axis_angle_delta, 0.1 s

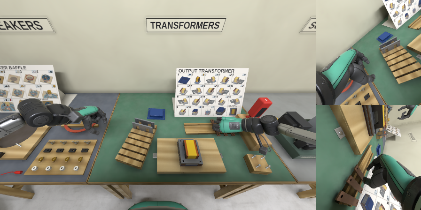R 477 -331 49, 63 1 -77, -5 100 -2, 13, tips 15 27 124, 16 67 125, 6 43 74, -10 40 66, -21 39 60. L 397 244 169, -4 -17 -98, -97 26 -1, 26, tips 15 -18 125, 15 -75 126, 6 -43 74, -10 -40 66, -22 -39 60. Base. Head 0 42. Camera 100 0 585, 72 0 -70, 0 -100 0

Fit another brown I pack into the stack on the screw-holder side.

right position: 0.2 -0.4 -0.1; rotation: 0.45 -0.45 -0.77 2.1; gripper: 1.3; thumb: 0.0 0.0 0.0; index: -0.1 0.0 0.0; middle: 0.0 0.0 0.0; ring: 0.0 0.0 0.0; little: 0.0 0.0 0.0
left position: 0.0 0.0 0.0; gripper: 2.6; thumb: 0.0 0.0 0.0; index: 0.0 0.0 0.0; middle: 0.0 0.0 0.0; ring: 0.0 0.0 0.0; little: 0.0 0.0 0.0
base: 0.0 0.0 0.0
